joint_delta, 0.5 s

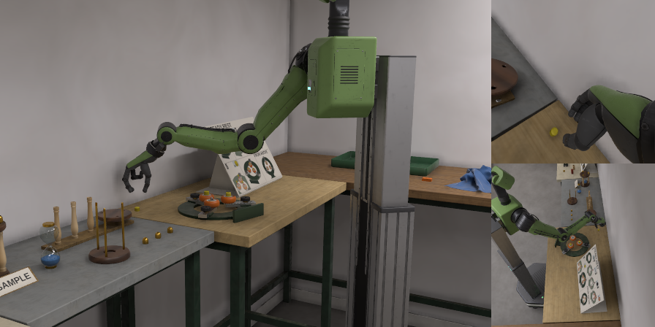R joints 33 11 66 -64 16, 664 -281 77, 0 0 -100, 95 -32 0, 33, tips 15 22 124, 23 71 125, 6 71 125, -10 40 66. Torso joints 852. Base. Camera 667 1727 537, -19 -97 -18, -98 19 1

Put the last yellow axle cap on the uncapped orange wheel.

R507482389607476500t500500500i500500500m500500500r500500500 B500500500
